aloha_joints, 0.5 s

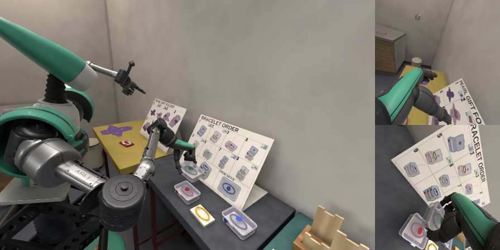R joints 76 45 -68 120 34 -93 38, 532 -148 105, 13 -40 -91, 96 29 1, 42, tips 15 7 124, 15 85 125, 7 44 63, -10 42 56, -22 41 51. L joints 25 132 11 138 -100 104 0, 393 412 354, 71 41 -58, 50 -86 0, 96, tips 15 12 123, 21 -106 124, 4 -106 125, -13 -107 122, -28 -104 102. Torso joints 196. Base. Camera 294 -753 521, 34 88 -32, 94 -35 3
[0.434, 2.299, 0.188, 2.412, -1.744, 1.817, 0.007, 1.00, 0.015, 0.012, 0.123, 0.021, -0.106, 0.124, 0.004, -0.106, 0.125, -0.013, -0.107, 0.122, -0.028, -0.104, 0.102, 1.326, 0.778, -1.178, 2.087, 0.585, -1.630, 0.671, 0.44, 0.015, 0.007, 0.124, 0.015, 0.085, 0.125, 0.007, 0.044, 0.063, -0.010, 0.042, 0.056, -0.022, 0.041, 0.051, 0.196, 0.000, 0.000, 0.000]

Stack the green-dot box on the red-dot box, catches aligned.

[0.434, 2.299, 0.188, 2.412, -1.744, 1.817, 0.006, 1.00, 0.015, 0.012, 0.123, 0.021, -0.106, 0.124, 0.004, -0.106, 0.125, -0.013, -0.107, 0.122, -0.028, -0.104, 0.102, 1.328, 0.775, -1.173, 2.074, 0.584, -1.645, 0.681, 0.28, 0.017, 0.025, 0.123, 0.017, 0.067, 0.124, 0.007, 0.044, 0.063, -0.011, 0.042, 0.056, -0.021, 0.041, 0.051, 0.196, 0.000, 0.000, 0.000]
